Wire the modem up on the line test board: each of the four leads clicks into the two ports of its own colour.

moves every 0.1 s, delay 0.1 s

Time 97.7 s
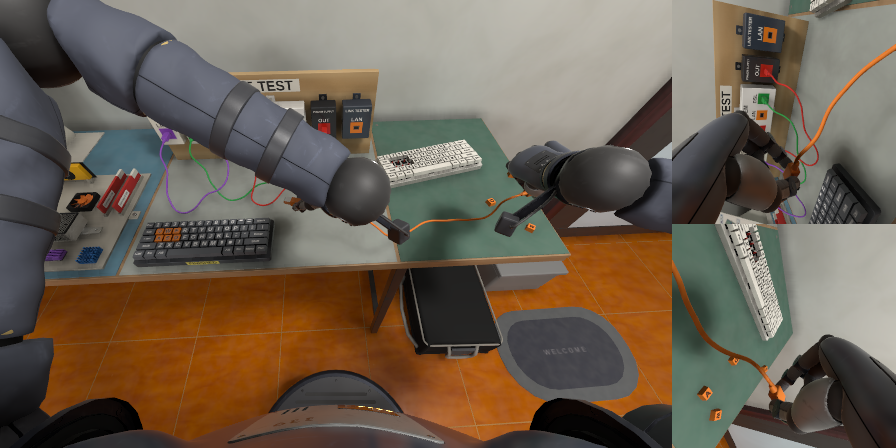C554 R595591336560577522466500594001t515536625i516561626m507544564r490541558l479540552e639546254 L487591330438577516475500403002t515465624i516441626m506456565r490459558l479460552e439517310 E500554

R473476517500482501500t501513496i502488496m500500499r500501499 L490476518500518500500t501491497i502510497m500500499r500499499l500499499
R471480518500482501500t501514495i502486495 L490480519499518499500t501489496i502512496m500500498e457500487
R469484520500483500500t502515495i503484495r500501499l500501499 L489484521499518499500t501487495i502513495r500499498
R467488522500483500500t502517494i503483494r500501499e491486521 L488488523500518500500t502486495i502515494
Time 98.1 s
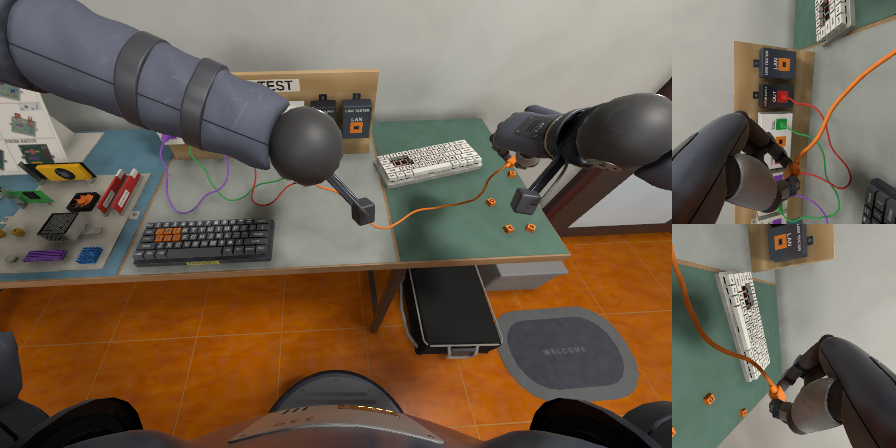C554 R583580344551578537441500581001t514537624i515560626m507545563r490542557l478541552e638542259 L483580338445577532449500414002t515465624i516441626m506455564r490458557l478459552e421513304 E500554

R466491522500482501500t502514495i503485495 L488491524500518500500t502484495i503516494
R465494522500482501500t502516495i502484494 L487495524500518499500t502483494i503517494
R464498523500482501500t502517494i502483493 L487498524500518499500
R463501523500482501500 L487501525500518500500
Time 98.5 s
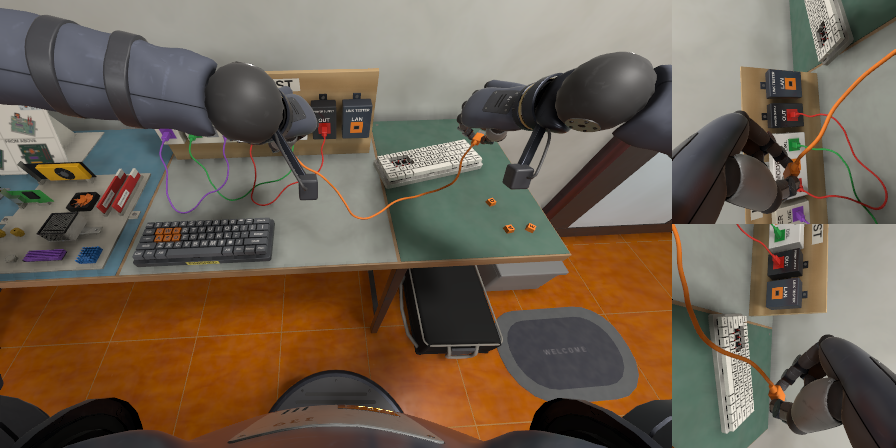C554 R568576354539578549422500563001t514537624i516560626m507545563r490543556l478542551e633537269 L478576349456577546428500431001t515465624i517441626m507455563r490457556l478459551e405517297 E500554

R463504523500483501500i503483494 L487505525500518500500e476512487
R464508523501483501500 L487508525500519499500e480511488
R465511523501482501500 L488510524500519499500
R466513522500482501500 L488513523500518500500
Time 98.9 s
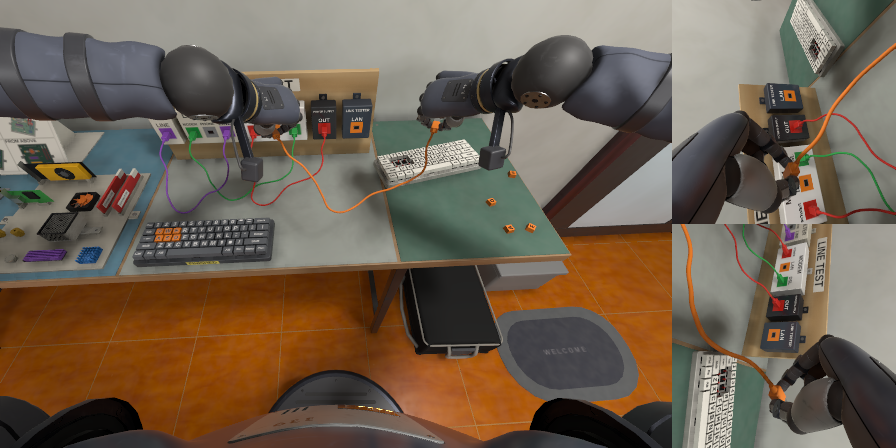C554 R551578365524578557408499540001t514537624i516560626m507545563r490543556l478542551e625536281 L473578361471578556411500454001t515465624i516441626m507455563r490457556l478459551e394522292 E500554

R467515521500482501500 L488515522500518500500
R470517520500483501500e479506523 L489516522500518499500
R473517519500483500500 L490517520500518499500
R474519519501485500500 L490518520500515500500e496528506
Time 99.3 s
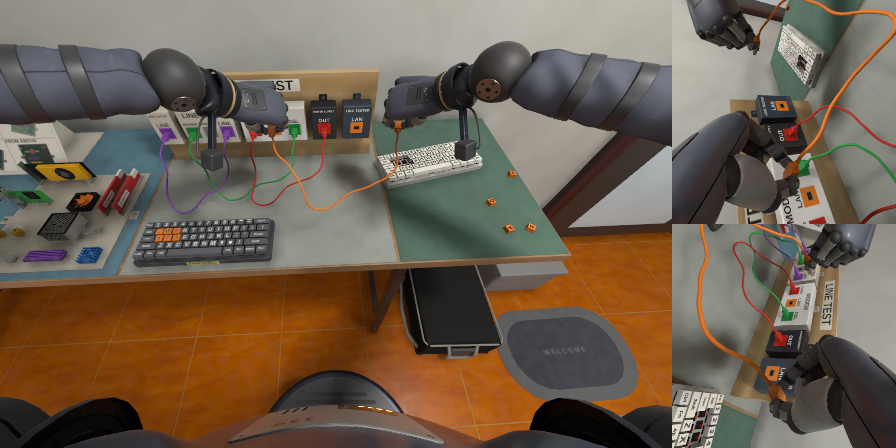C554 R536584374507579561401498514001t514537624i516560626m507545563r490543556l478542551e616538292 L469584371487578561402500479001t515465624i516441626m507455563r490457556l478459551e391526290 E500554

R473524520500489501500 L491522522501511500500e498536509
R473526521500493500500t502515495i502485495 L492527522500507500500
R477524520t502513496i502487496 L493525521500504500500
R484521518t502514495i502485495 L495521518t502488496i501513495l500499499
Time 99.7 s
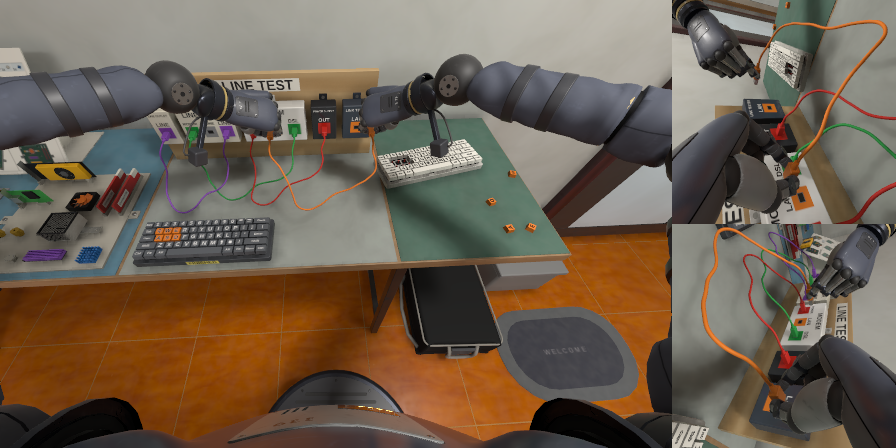C554 R523594384496579561400498496001t514537624i516560626m507545563r490543556l478542551e605546302 L465594381498578562400501496001t515465624i516441626m507455563r490457556l478459551e391539294 E500554

R490516514t503516494i503483494 L497516514t502493498i501508497
R495511511t502512496i502487495 L499511512i501508498
R498507508t501507498i501492497 L500507509r499500501l501501501
R499504505 L500504506m500500501
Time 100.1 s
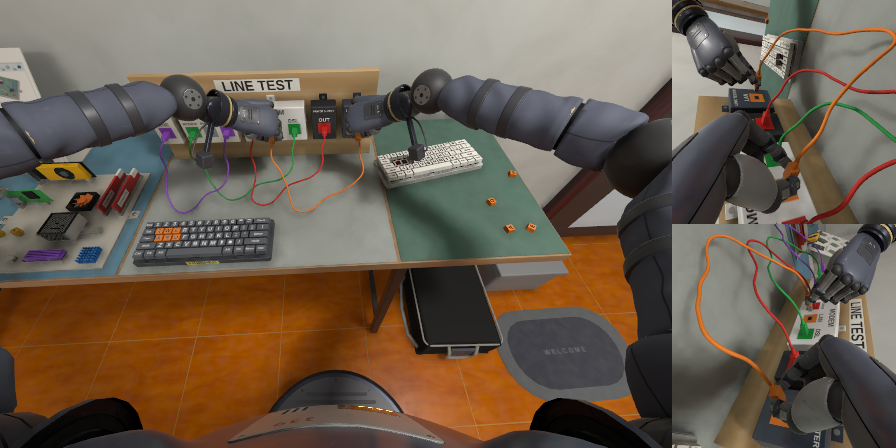C554 R518602391496579561400498496001t515537624i515560626m507545563r490543556l478542551e597552307 L463601388499578562400501498002t516465624i516441626m507455563r490457556l478458550e394547297 E500554

R500501502l500499501
Rm500500501r500500501
R500500500
hold
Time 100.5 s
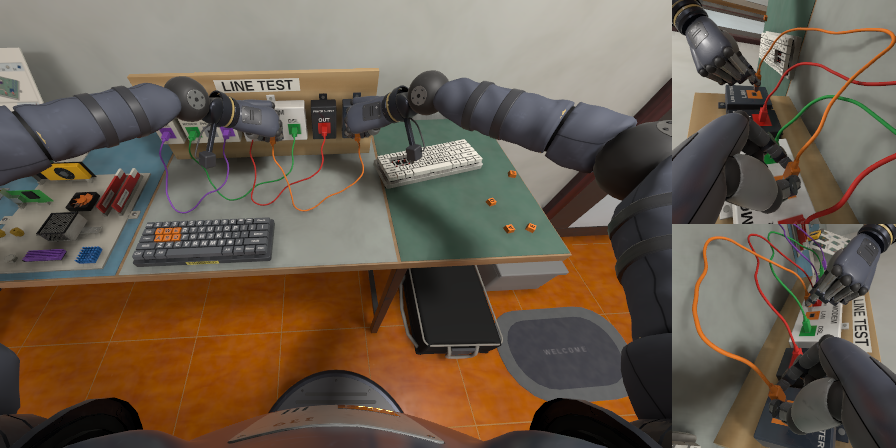C554 R518603392496579561400498496002t514536625i515560625m507545563r490543556l478541551e596553308 L463603389499578563400501498002t516465624i516441626m507455564r490457557l478459552e395548298 E500554

hold
hold
hold
hold
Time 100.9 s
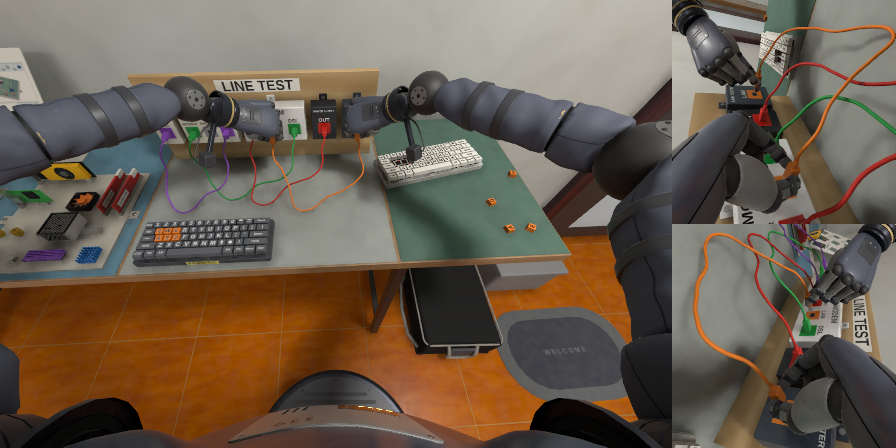C554 R518603392496579561400498496002t514536625i515561625m507545564r490543557l478541552e596553308 L463603389499578563400500498002t517465624i516441626m507455564r490457557l478459552e395548298 E500554

R501499501 L500499501500502499500t499493498
R501499503500501499500 L500499503500503499500
R500499503t501507498i501493498m500500501 L499500504500504499500t499494498i501508497m500500501l500500501
R500499503500501499500r500499501l501500501 L500499504500504499500i501507498r500500501
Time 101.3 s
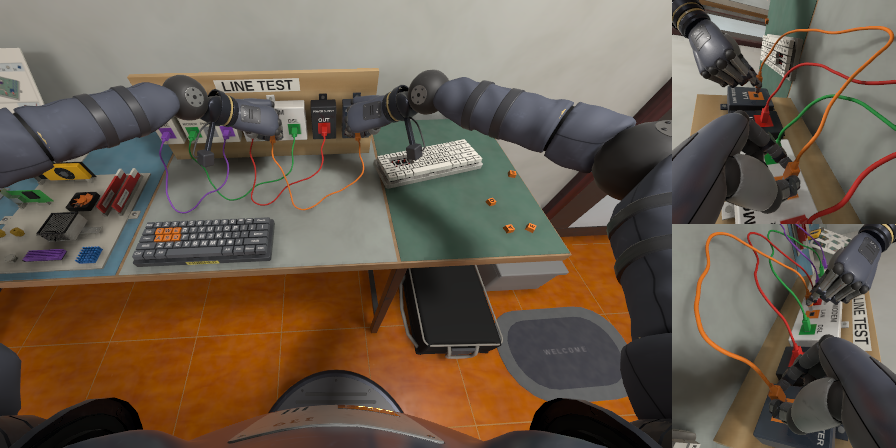C554 R518603393497579561400499496002t514536625i515561625m507545564r490543557l478541552e595553308 L463602390501578563400501500002t516465624i516441626m507455564r490457557l478459552e395549298 E500554

R500499504 L500500504m500500502
R500499504m500500501 L500500504i501506498
R500500504t501506498m500500502r500500501l500500501 L500499504t501494499r500501501l501500501
R500500504 L500500504
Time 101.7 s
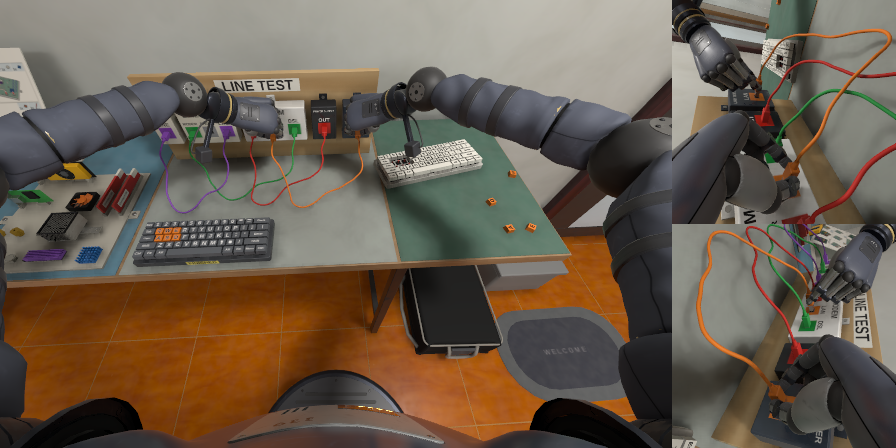C554 R518602394498579561400500497002t515536625i515561625m507545565r490542558l478541552e594553309 L463602392504578562400502504002t515465624i516441626m507455565r490458558l478459552e396552299 E500554

R500500504 L500500504
R500500503i501494498 L500500504
R500500503l501499501
R500500502 Lt499492498i501508498
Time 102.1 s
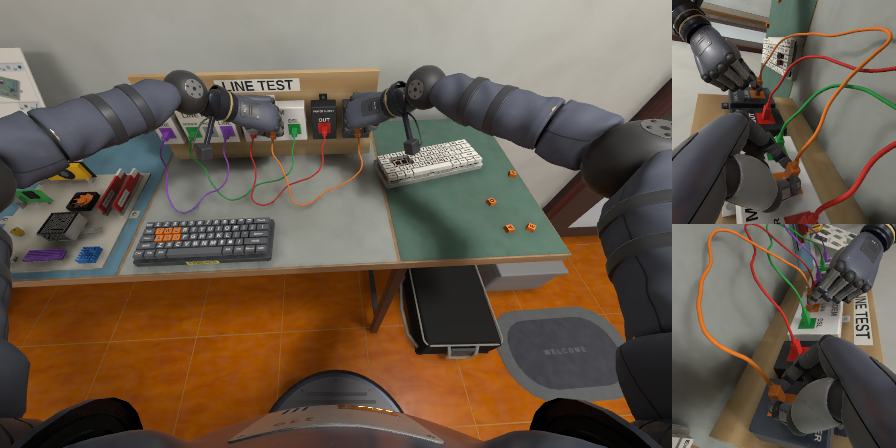C554 R518602396498579561400500497002t515536624i516561625m507545566r490542559l478541553e593553309 L463602394504578562400502504002t517466624i516441626m507455566r490458559l478459553e397552300 E500554

Ri501493498 Lt499491497i501509497m500500499r500499499l500500499
Rt500508498i501492498 Lt499490497i501510497m500500498r500499498
Rt500507498i501493498l500501499 Lt499489496i502511496l500500498
Rt500508498i501492498m499500499 Lt499488496i502512496m500500498r500499498
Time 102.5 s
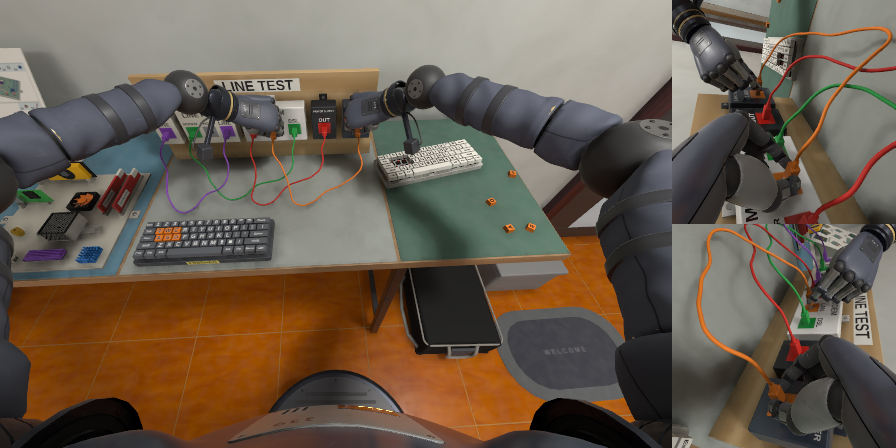C554 R518602396498579561400500497002t515536624i516561625m507545566r490542559l479540554e593554310 L463602394504578562400502504002t516465624i516441626m507455565r490458558l478459552e397552301 E500554

Rt500511497i502488497 L499500502t500484494i503516494m500500499r500500499
R501501503500499500500t501520493i503480493 L499500504500502500500t501474488i505526488m500500501l501500500
R501501505500497500500t503530486i506471486m500500499r500500499 L499501506500503500500t502467484i506533483m500500501
R501501507500496500500t504534483i507466482m500500499r500501498l500500499 L499502507500503500500t502467484m500500499
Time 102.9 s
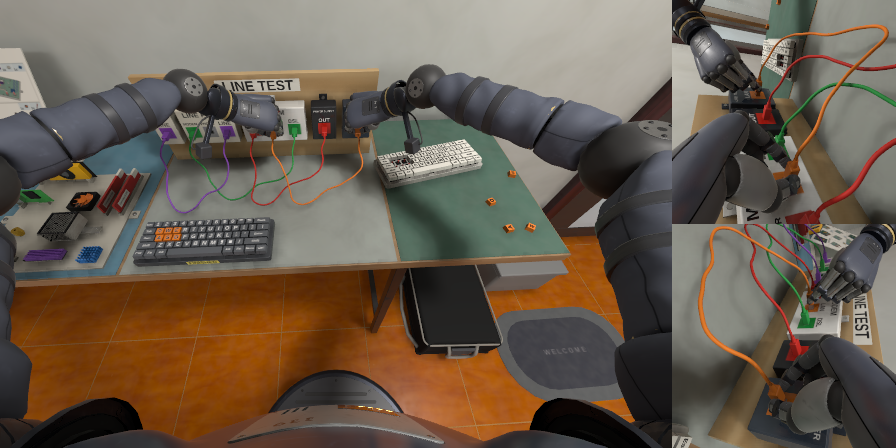C554 R518602397497579561400500496001t515537624i516560626m506545565r490542559l478541553e592554310 L463602394505578562400502506000t517464624i516441626m507455564r490458556l478459551e398553301 E500554

R502502509500496500500m500500498 L498502508500504500500t502468484i507534482l500499500e506502504
R502503509500496500500t503533483r499501498l500501498 L498502509500504500500r500499499
R502502509500496500500 L498502510500504500500
R503504510500496500500 L497504511500504500500
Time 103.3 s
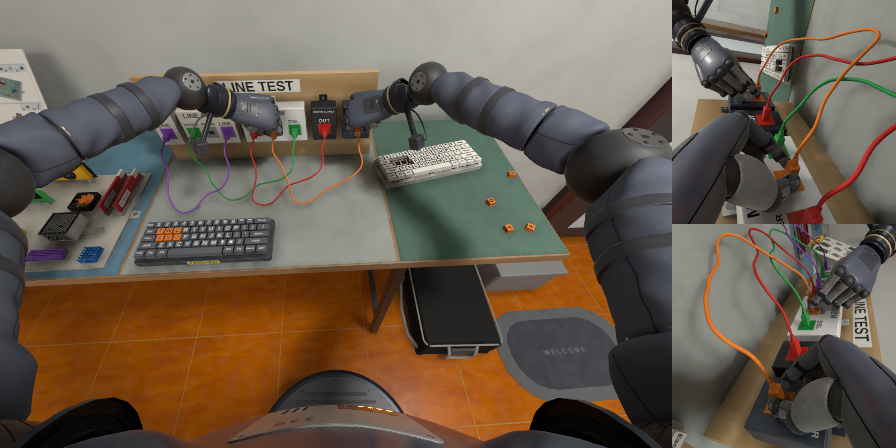C554 R518603399493579561401500489000t517538624i516560625m506545564r490543557l478542551e590557311 L463602396509578561401502512000t518463623i516441626m507455563r490457556l478458551e400554303 E500554

R502505512500497500500 L497505512501503500500
R502506511 L498506511
R501506510t500532484m500501499 L499506511500500500500t499470485
R501506509
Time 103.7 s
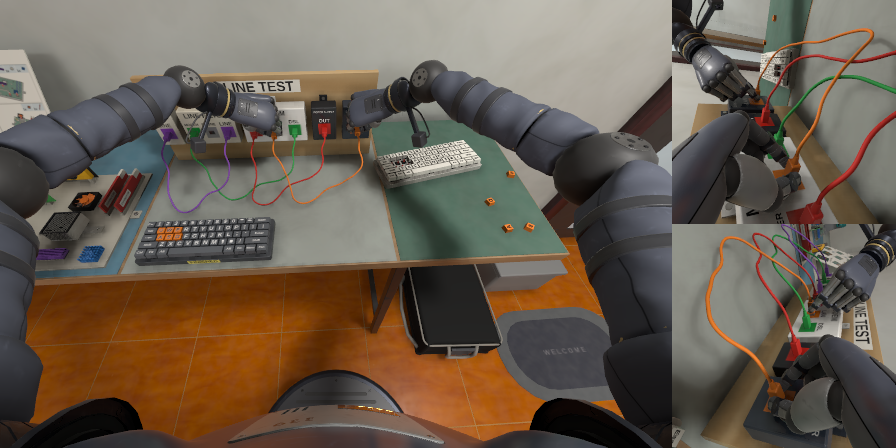C554 R518603400491579561401500485000t517538624i516560625m506545563r489543556l478542551e588559312 L463603397512578561401502516000t519462623i516441626m507455563r490457556l478458551e402556305 E500554

Lt501470485i507535481
hold
hold
R501505508500500500500 L500502506501492501500
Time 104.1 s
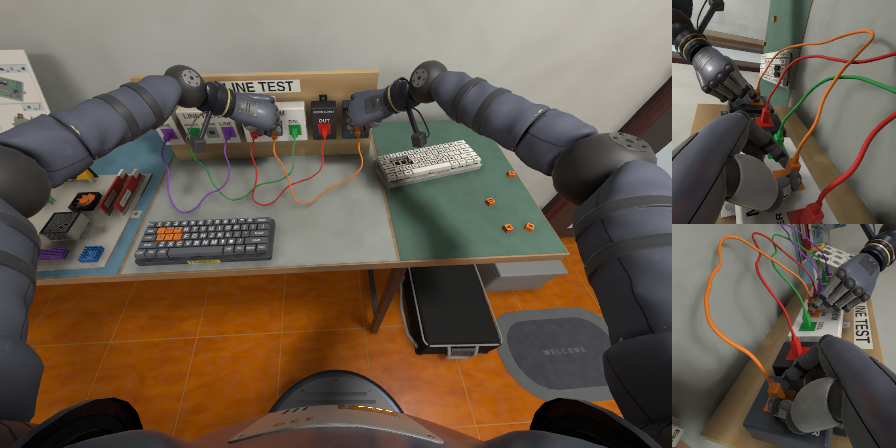C554 R518603401491579561401500486000t517538624i516560625m506546563r489543556l478542551e588559313 L463603397512579561401502516000t520462623i516441626m507455563r490457556l478458551e402557305 E500554

L502500501500487501500t499477490i505528488
L501500501500491500500t500492497i502510497
L500501501t501500500i500499500
L501502499500498500500t501502500i500498500
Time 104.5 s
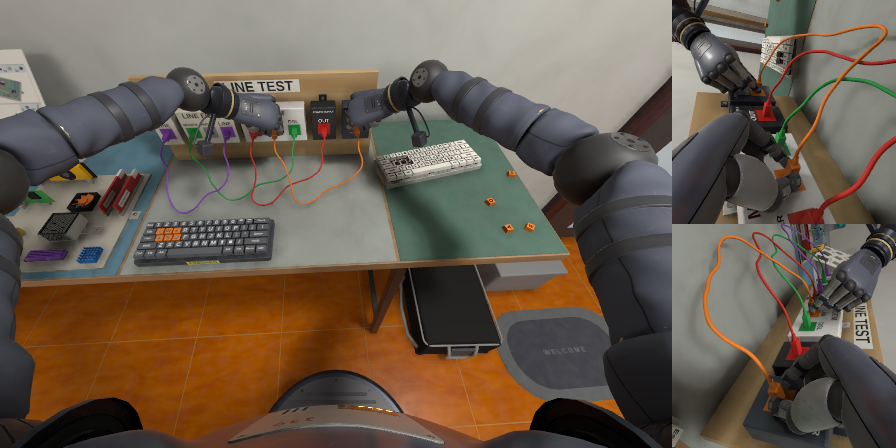C554 R518603400490579561401499485000t517538624i516560625m506546563r489543556l478542551e588559312 L463602396504578562400501504001t519463623i516440626m507455563r490457556l478458551e399553303 E500554

Rt499532484i507466482 L501503496500497500500t501503500i499497500
Rt503533483i507467483 L502504491501496500500t501503499i500497499
L502505489502495501500t498506500i499496499m500501505r500502503l501502503
L502505490501495501500t497505501m500501504r500501503l500501503e494485495
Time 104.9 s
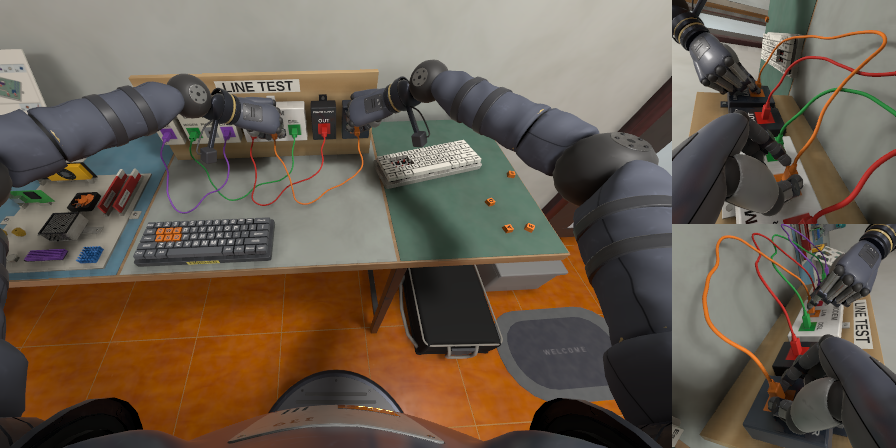C554 R518603400490579561401499485000t517538624i516560625m506546563r489543556l478542551e588559312 L464603393500577564400501499006t520467623i516437626m507455563r490457556l478458551e397551301 E500554

L502504493500497501500t496504501i499499500m500501508r500502507l501502505e497486497
L501503497r500501504l500501503
L500503501500499500500i500501500
Lm499499503r500500502l500500502
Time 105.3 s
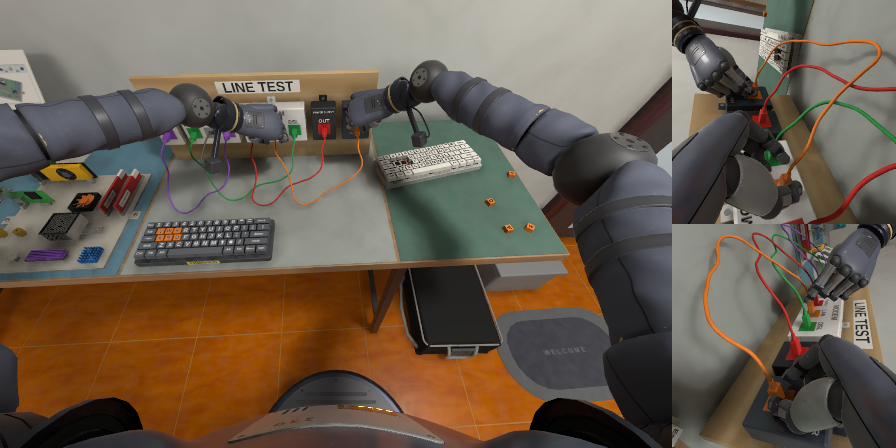C554 R518603400490579561401500485000t518538624i516560625m506546563r489543556l478542551e588559312 L464604389497576565400500495011t516471624i515434626m507457571r490459562l478460556e395546299 E500554

Lm499500502
Lm500500502r500500502
Lm500500502r500500502l500500502
L500502503
L500503504
L500504504r500501501l501501501
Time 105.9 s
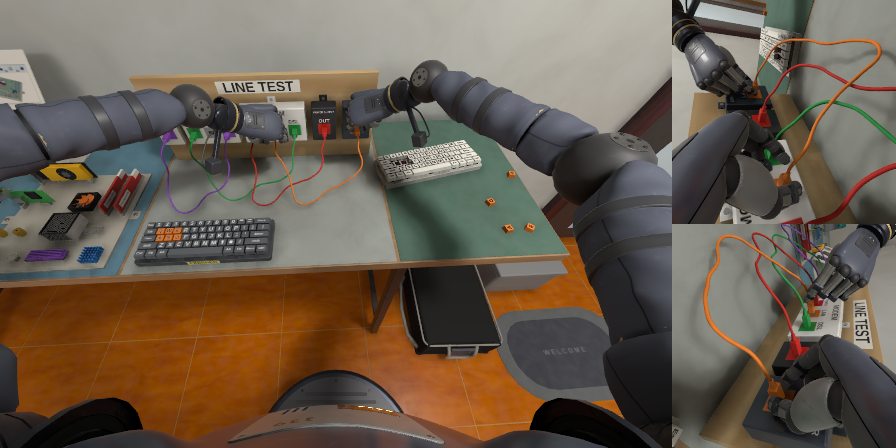C554 R518603400490579561401500485000t518538624i516560625m506546563r489543556l478542551e588559312 L464604389497576565400500495011t516471624i515434625m506457574r490459565l478460559e395546299 E500554

hold
hold
L500501504t499499500i500503500
L500500505t499496500i500505500
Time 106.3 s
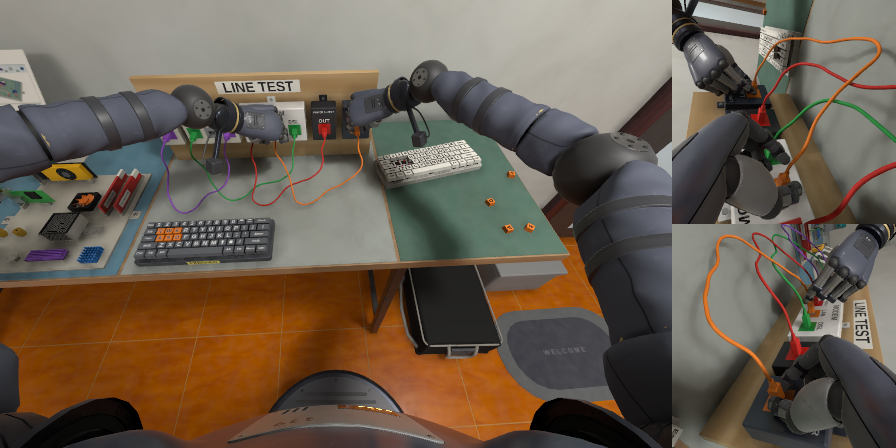C554 R518603400490579561401500485000t518538624i516560625m506546563r489543556l478542551e588559312 L464604390497576565400500495011t516471624i515434625m506457574r490460566l479461560e395547300 E500554

Li501505500
Rt501533483 Lt500496500i501506500
L500502503t500497500i501506500
Lt500497500i500505500
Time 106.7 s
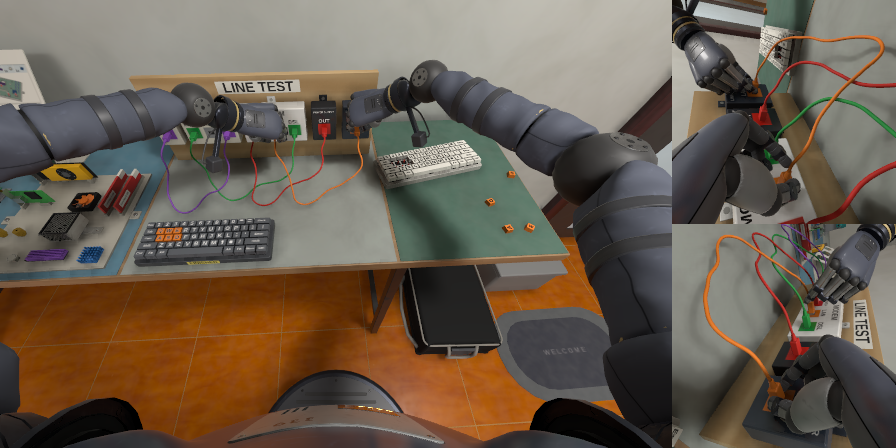C554 R518603400490579561401500485000t518538624i516560625m506546563r489543556l478542551e588559312 L464604390497576565400500495004t515468624i516440626m506456574r490460566l479461560e396547300 E500554

Lt500497500i500506500
L500502503t500496500i501506499
Lt500496500i501505499
Lt500499500
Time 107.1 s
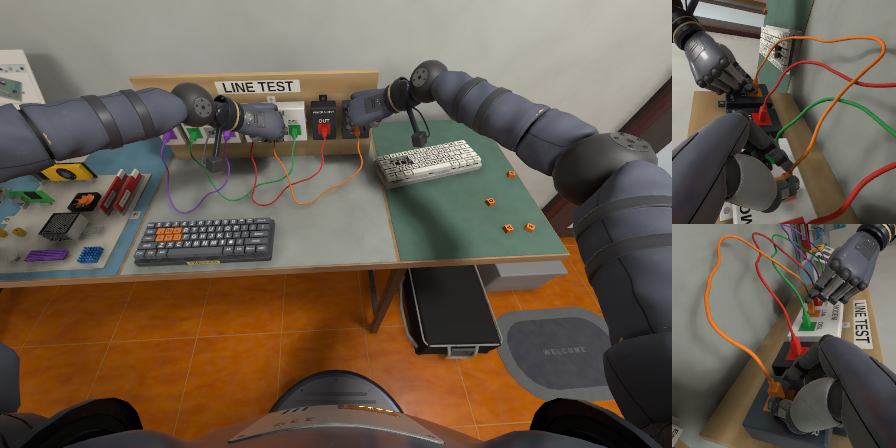C554 R518603400490579561401500485000t518538624i516560625m506546563r489543556l478542551e588559312 L464604391497576565400500495000t515465624i516446626m506456574r490460566l479461560e396547300 E500554

L500502503t500495498i501508497m500500499r500500499l500499499
L499502507500503500500t501489496i502514495m500500497r500500497l500500497
L498502511500506500500t501486495i503517494l501500497
L497502512500507500500m500500497r500500497l501500497
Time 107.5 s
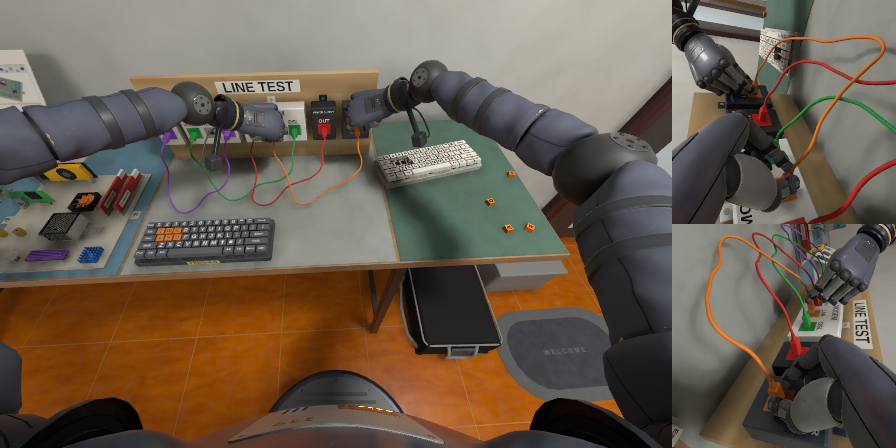C554 R518603400490579561401500485000t518538624i516560625m506546563r489543556l478542551e588559312 L464604391499576564400500498000t516464624i516448626m506456572r490460564l479461558e396548300 E500554

L496501514500506500500m500500497r500500497l501499497
L496502516500505500500m500500497r500500497
L496502517501503500500t497487496m500500497r500500497l500500498
L495501517m500500497r500500497l500500498
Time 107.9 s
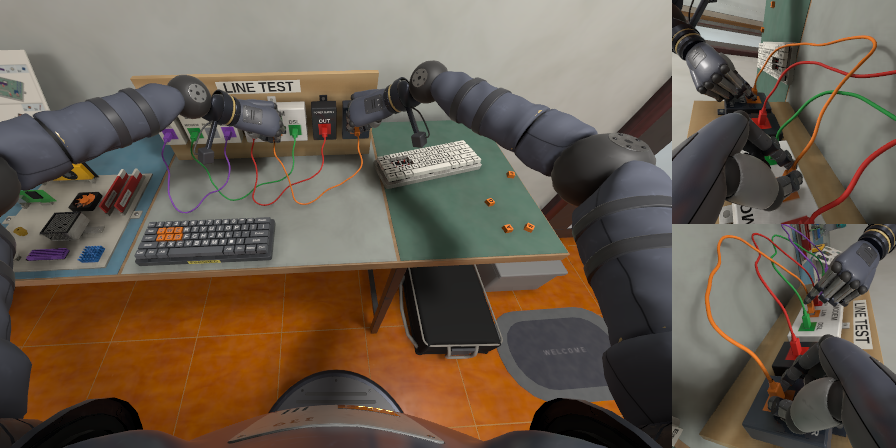C554 R518603401491579561401500485000t517538624i516560625m506546563r489543556l478542551e588559313 L464604394504577563400500507000t521462623i521446627m506456569r490460561l479460555e397553302 E500554

L494501517
R502506507 L499502515m500500497r500499498l500499498
R501506507 L501503515
L499503514
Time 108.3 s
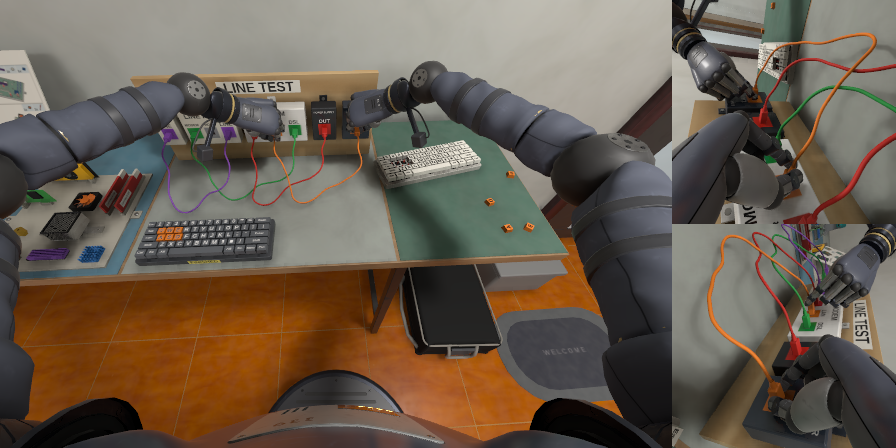C554 R518603401491579561401500485000t517538624i516560625m506546563r489543556l478542551e588559313 L464603395505577563400500508000t522461623i521445627m506456565r490460558l479460553e398554303 E500554

L498503513m500499498r499499499l500499499
hold
hold
R500503504499506500500t499517493i503482493 L500504508501494500500t495491497i499517493
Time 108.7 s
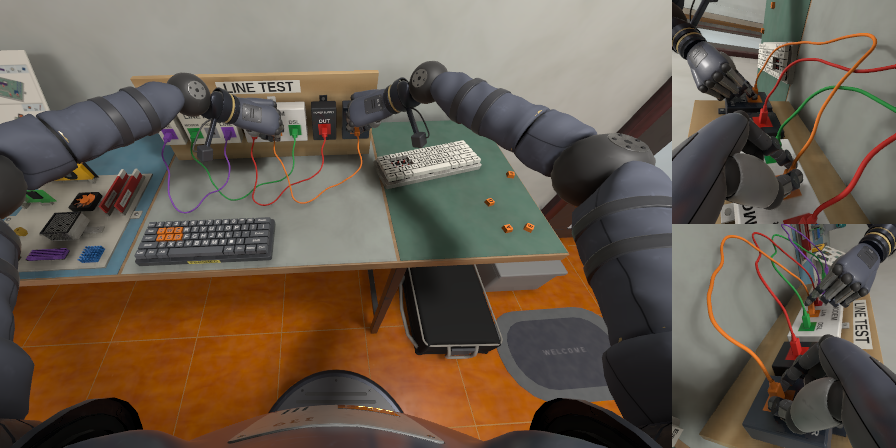C554 R518603401491579561401500485000t517538624i516560625m506546563r489543556l478542551e588559313 L464603395505577563400500508000t522461623i521445627m506455563r490459557l478459552e398554303 E500554

R499502500499511500500t500501500i500499500e509484499 L502504504501489500500t494499499i497508496m500501504r500500503l500500501e496483499
R499501498500509500500t501499500i500501500 L502504502501491500500t494508501i496494499m500500506r500501504l501502505
R499500498500505500500t501498500i500503500 L501503501501495500500t494510500i495487499m500502508r500501508l501502507
Rt501497499i500503499 Lt495510501i497484500m500501507
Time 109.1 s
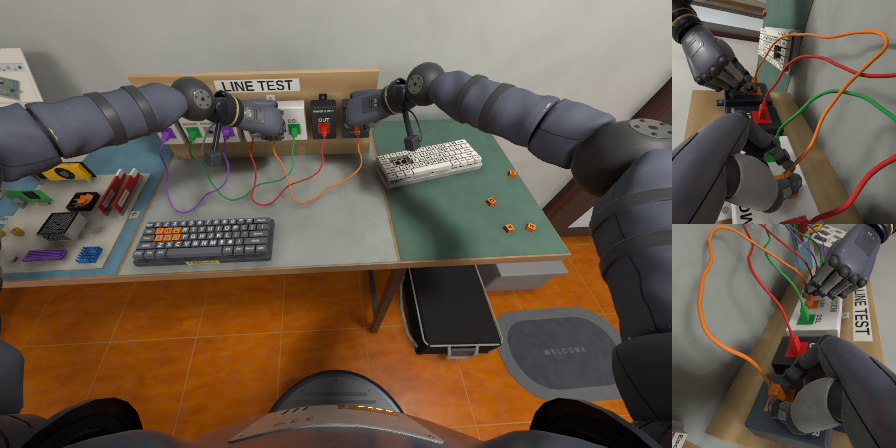C554 R518602399498579562400500497003t517536624i515563626m506546563r489543556l478542551e591554311 L464604392498577564400500496000t518466624i518445625m506456568r490459560l479460554e397548301 E500554

Rt500491500i500506500m500500502r500499502l500499501 Lt496509500i497487499m500500502l500500504
Rt499491500m500498506r500500504l501498505 Lt499503500i498496500m500500502r500500502l500500502
Rt499494500i500502500m500499504r500498506l500499503 Li499501500m500499502
Rt499498500m500499507r500499503l501498506 Lt501498500
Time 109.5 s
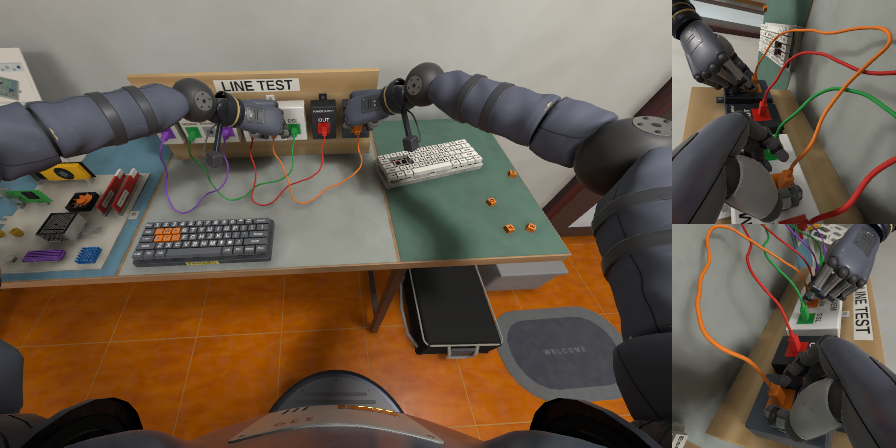C554 R518602398498579561400500498014t516528624i515568626m506544566r490542559l478540554e591553310 L464604393497577564400500495016t514475624i515431625m506457572r490460566l479461560e397547300 E500554

Rt499500500m500501504r501497504
Rm500501504r501498503 L500500499
Rm500500502r500499503 L499499497
Rm500500502r500500502l500500501 L499498497
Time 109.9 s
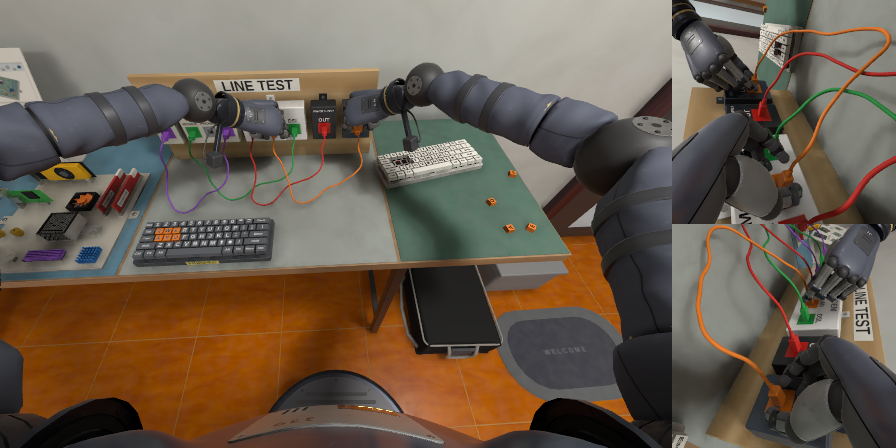C554 R518602398498579561400500498014t515527624i516567625m506545571r491539564l479539558e591553310 L464604392497577564400500495014t515473624i515433625m506456574r490460566l479461560e397547300 E500554

Rl500500501
Rm500500502r500501501
Rr500501501
R500499499t500497500i500503500 L500499500t500503500i500497500
R501491497t500493500i500507500 L500491497t500508500i500493500
R502481493 L500481493
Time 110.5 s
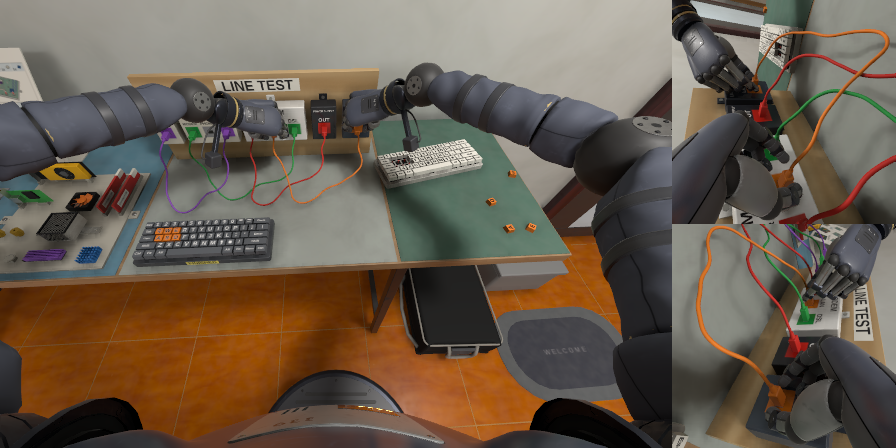C554 R518602398498579561400500497014t515526624i516568625m506544574r490540566l478539559e591553310 L464603392497577564400500495014t515473624i515432625m506456574r490460566l479461560e396547300 E500554

R505469485 L497469485t500505500
R508460477e522472489 L495460476e484473482
R512459470t500499500 L491459469
R515463466 L489463464
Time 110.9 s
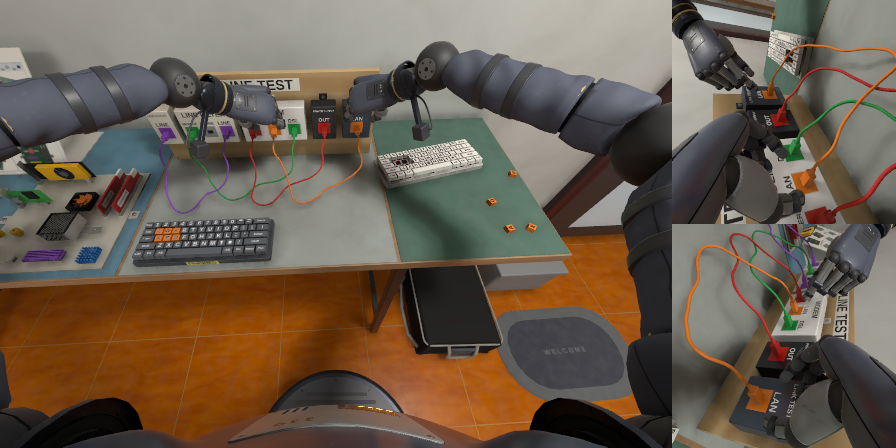C554 R520590392498579561400500498024t515520624i516574625m506544574r490540566l478539559e597545307 L463591386497576564400500495024t515481624i515426625m506456574r490460566l479461560e392539294 E500554

R517469463 L487469462
R518472462 L486472461e477489467
R516478467 L487478465e481492470
R514484473 L489485471
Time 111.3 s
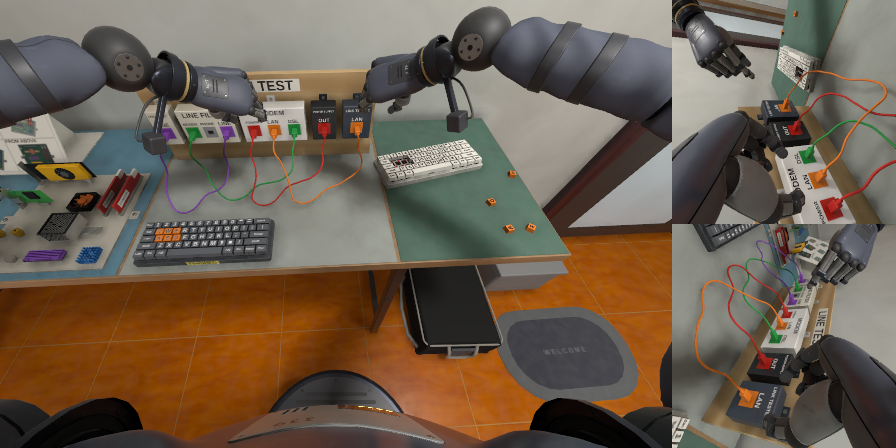C554 R527576376498579562400500498025t515520624i516574625m506544574r490540566l478539559e611536297 L457576369497576565400500495025t515481624i515426625m506456574r490460566l479461560e381532281 E500554

R510490481e513493486 L492491480
R506494488 L495494488
R503498494 L497497494
R502499498 L499499498
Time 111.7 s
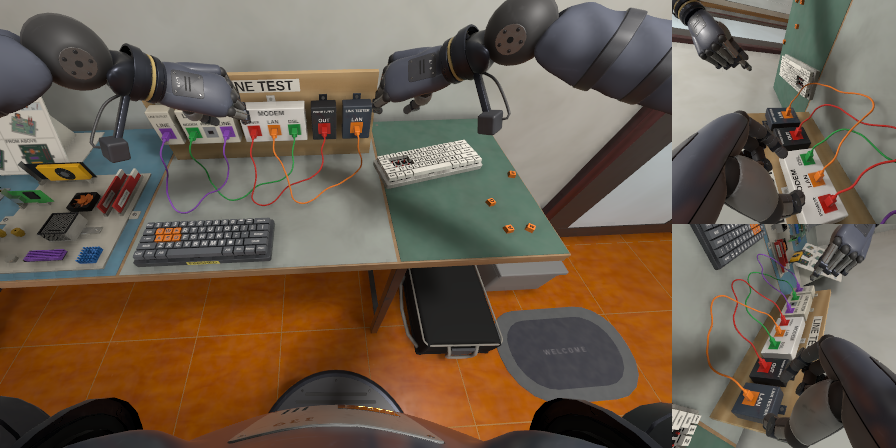C554 R532570367498579562400500498025t515520624i516574625m506544574r490540566l478539559e617533290 L453571360497576565400500495025t515481624i515426625m506456574r490460566l479461560e376532273 E500554

hold
hold
L500500500
hold
